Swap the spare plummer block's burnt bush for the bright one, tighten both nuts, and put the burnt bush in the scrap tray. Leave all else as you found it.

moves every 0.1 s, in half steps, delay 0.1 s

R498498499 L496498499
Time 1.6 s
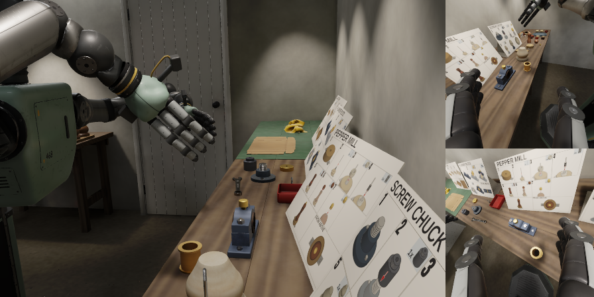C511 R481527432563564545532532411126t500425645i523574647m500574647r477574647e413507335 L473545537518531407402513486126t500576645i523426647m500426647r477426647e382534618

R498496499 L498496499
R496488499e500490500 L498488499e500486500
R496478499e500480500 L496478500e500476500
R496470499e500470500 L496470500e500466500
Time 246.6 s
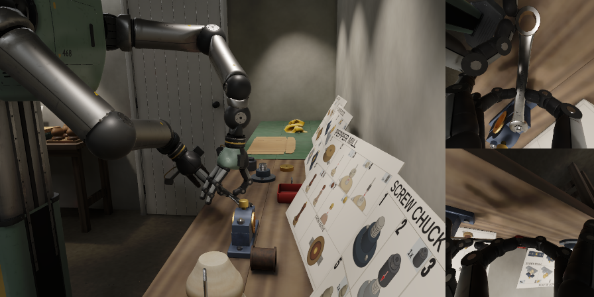C511 R490588524564576511469512594004t500488629i523602629m500510630r477602630e442529430 L503589502488599497591512539011t500516629i523423645m500488631r477422645e492475562

R527498513503514499500t500500501 L510498506500512500500
R524498510 L509498506500510500500
L503498503
hold
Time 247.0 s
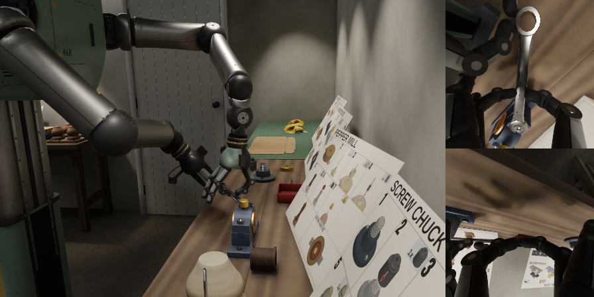C511 R493588525565575508475511596004t500488629i523602629m500510631r477602630e442528433 L505589502488599497594512533011t500516629i523423645m500488632r477422645e493473560

Rm500507505
R509498504500502500500
R519498507500508500500 L505498504500506500500
R526498510500514500500 L509498506500512500500
R522500509
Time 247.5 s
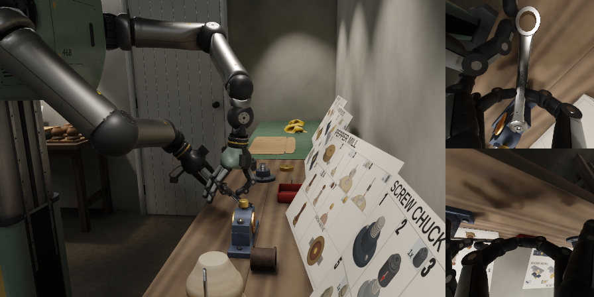C511 R495588526565575505480511597003t500488629i523602629m500510631r477602630e442529436 L506589503488599498595512528011t500516629i523423645m500488631r477422645e493473560

hold
L499498502
R508498501
R510498502500502500500 L499498502500502500500
R517498505500508500500 L503498503500506500500
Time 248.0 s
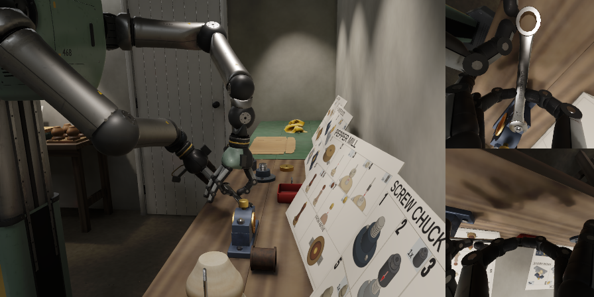C511 R496588526566575504481511598003t500489629i523602629m500510631r477602630e442529437 L506589503488599498595512527011t500517629i523423645m500488631r477422645e493473560

R525498508500512500500t500499500 L507498505500510500500
R521500506m500508505 L505498504
hold
hold
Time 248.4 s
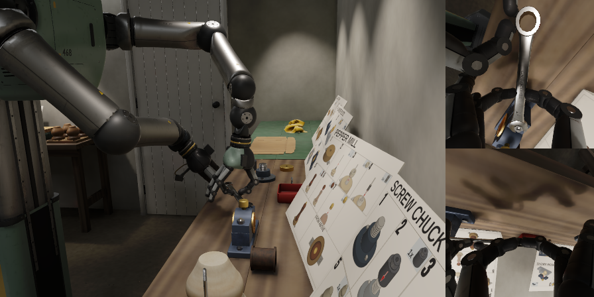C511 R498588527565576501486511598004t500488629i523602629m500509630r477602630e442529440 L507589503488599499597512522011t500517629i523423645m500488632r477422645e493472559

hold
R518498503501506498500 L503498503500504500500
R526498506500510500500 L507498503500508500500
R522498504500508500500t500500501 L505498504500506500500
Rm500509505 L501498503
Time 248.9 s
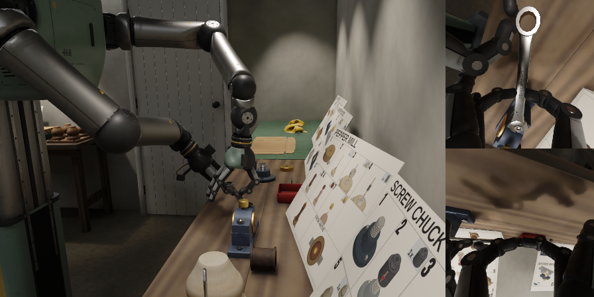C511 R500588528565576498490511599004t500488629i523602629m500509630r477602630e442529443 L508589503488599500598512519011t500517629i523423645m500488631r477422645e493472558

hold
hold
R518498503500506500500 L503498503500504500500
R525500503500510500500 L507498503498510499500
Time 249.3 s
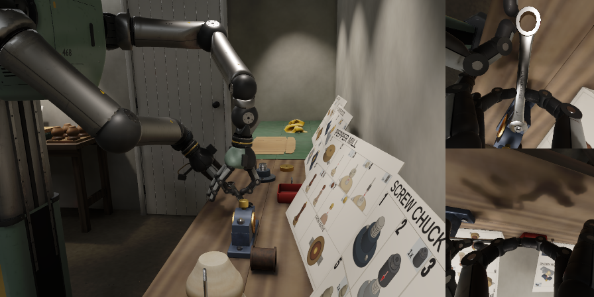C511 R500588528566575498491511599004t500488629i523602629m500510630r477602630e442528443 L508589503488599500598512518011t500517629i523423645m500488631r477422645e493472558

R521500502
R514498501m500509506 L502498501500502500500
R511498500
hold
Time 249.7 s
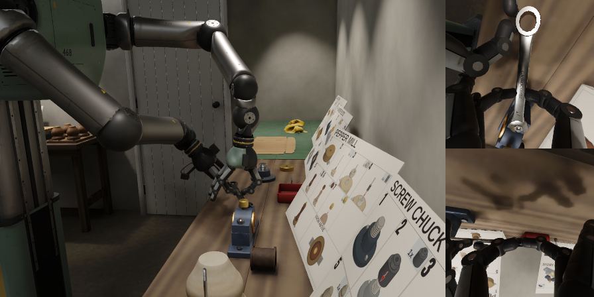C511 R502588528565576495495511599004t500489629i523602629m500510630r477602630e442528446 L509589504488599500598512513011t500517629i523423645m500488631r477422645e493472557

R511498500500502500500
R518498503500506500500t500499501 L504498501500504500500
R525500503500510500500 L507498503500508500500
R523500503 L506498502500506500500
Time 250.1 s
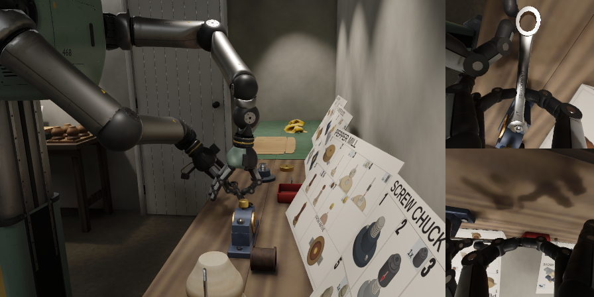C511 R503588528565576494496511599004t500489629i523602629m500510630r477602630e442528447 L509589504488599500599512512011t500517629i523423645m500488631r477422645e493472557

hold
hold
hold
R515498500501504498500 L502498501500504500500
R521498502503506497500 L506498502500506500500
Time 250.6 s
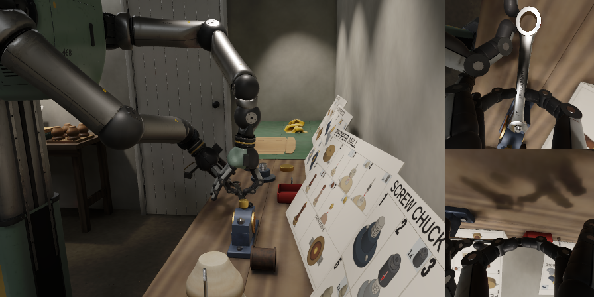C511 R505588529565576493499511599004t500489629i523602629m500510630r477602630e442528448 L510589504488599501599512509011t500517629i523423645m500488631r477422645e493471556

R519498501503506497500 L504498501500504500500
R515498500t500498502
hold
Rm500509507
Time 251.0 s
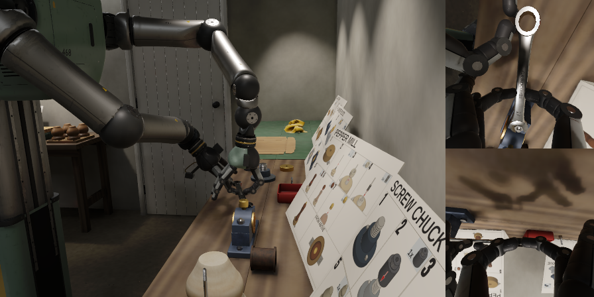C511 R506588529566575492502509600004t500488629i523602629m500510630r477602630e442527449 L510589504488599501599512506011t500517629i523423645m500488631r477422645e493471556

R515500500t500499502
R518500498501502498500
R522500500m500510507
R522498500501502498500
hold
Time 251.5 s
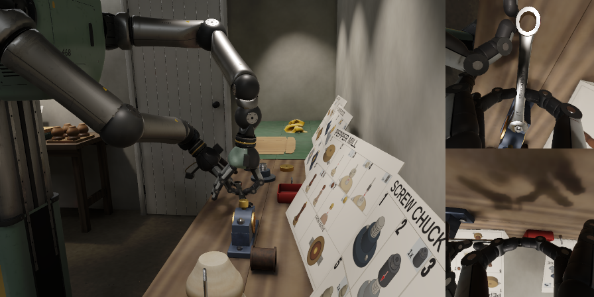C511 R506588529567574492503509600004t500488629i523602629m500509630r477602630e442527450 L511589504488599501599512506011t500517630i523423645m500488631r477422645e493471555

Rm500511507
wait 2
R516500498
R512500498m500512507
R507500499
R503498499
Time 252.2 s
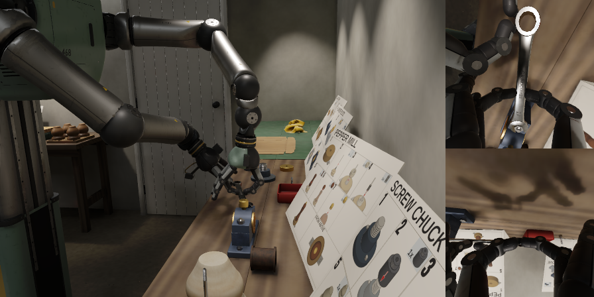C511 R505588529567574492503509600004t500488629i523602629m500510631r477602630e442527449 L510589504488599501599512506011t500517629i523423645m500488631r477422645e493471556

R501498498
R496498499m500501500
R494498498t500500501m500492495 L501498503
R492498499m500491494
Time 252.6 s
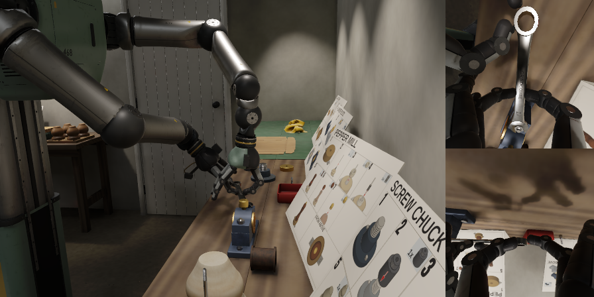C511 R505588529567574492503508600011t500488630i523602629m500516635r477602630e442527449 L510589504487599501599512506011t500516629i523423645m500487632r477422645e493471556

R486498499 L502498501501498498500
R481500499t500500499
R478500502
R479498504m500499500
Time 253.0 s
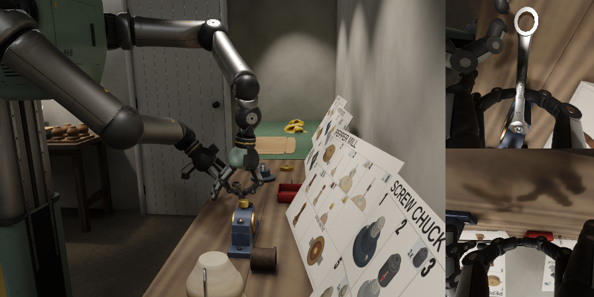C511 R501588529567574491503509600005t500488630i523602629m500511631r477602630e442528448 L510589504488599501599512507011t500516629i523423645m500487632r477422645e493471556

R486498503t500500499
hold
hold
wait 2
L499496502500498500500
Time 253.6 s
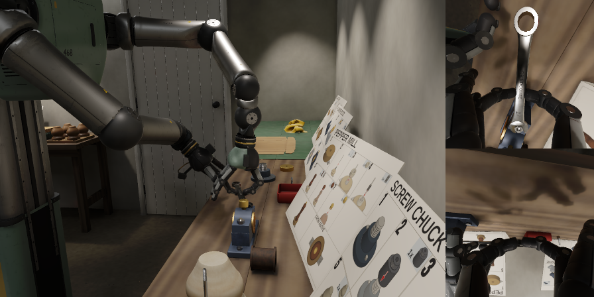C511 R500588530567574491503509600004t500488629i523602629m500510631r477602630e441528448 L510589504488599501599512507011t500516629i523423645m500487632r477422645e493471556

L499496502500496500500
L497498501500496500500
L497498501501496498500
hold
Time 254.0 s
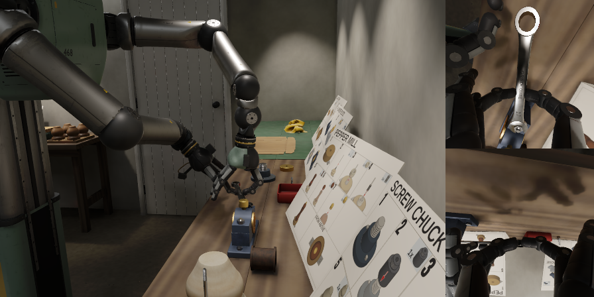C511 R500588530567574491503509600004t500488629i523602629m500510631r477602630e441528448 L510589504488599501599512509011t500516629i523423645m500487632r477422645e493471556

L497498501500498500500
hold
Lm500515489
hold
R494498500
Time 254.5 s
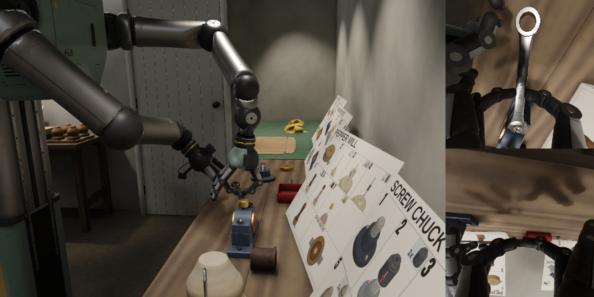C511 R500588530567574491503509600004t500488629i523602629m500510631r477602630e441528448 L510589504488599500599512510011t500516629i523423645m500488631r477422645e493471557

R490498503 L497496501500496500500
R490498503 L495496502
R492498503
R492498503 L496498505
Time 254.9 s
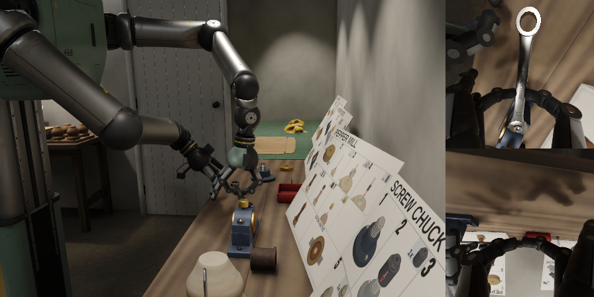C511 R499588530567574491503509600004t500488629i523602629m500510631r477602630e441528449 L510589504488599500599512511011t500516629i523423645m500488631r477422645e493471557

R492498503 L496498505
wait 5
R499498497
hold
hold
